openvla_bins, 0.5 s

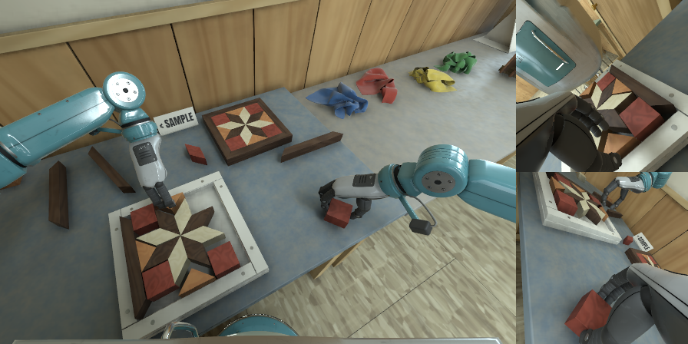R 196 90 535, 0 61 79, -90 -35 26, 47, tips 16 14 124, 21 76 126, 4 76 126. L -220 50 513, 0 61 79, -46 -71 54, 37, tips 15 -21 124, 21 -73 126, 4 -73 126. Base. Camera 518, 0 -61 -80

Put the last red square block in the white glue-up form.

85 95 92 128 140 144 85 128 128 128 128 128 128 128 128 128 105 113 131 128 94 84 114 128 128 128 128 128 128 128 128 128 128 128 128
